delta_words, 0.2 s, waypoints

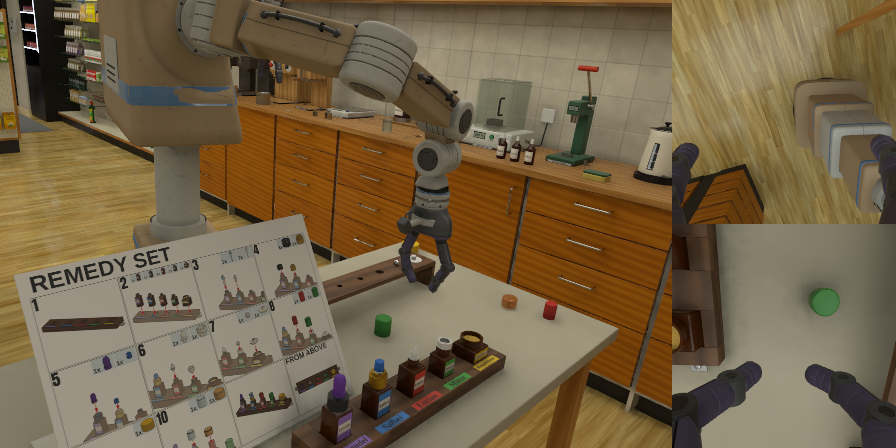R 191 427 937, 1 100 0, -68 1 74, 32, tips 0 -25 146, 0 24 146. L -186 129 1643, 0 100 0, 47 0 -88, 126, tips 0 75 146, 0 -74 147. Base. Camera 547, 2 33 94, 100 -6 0

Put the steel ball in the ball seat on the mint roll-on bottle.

R left 7 away 60 ccw 1 open 1t500500500i500500500 L right 0 tipaway 0 B500500500
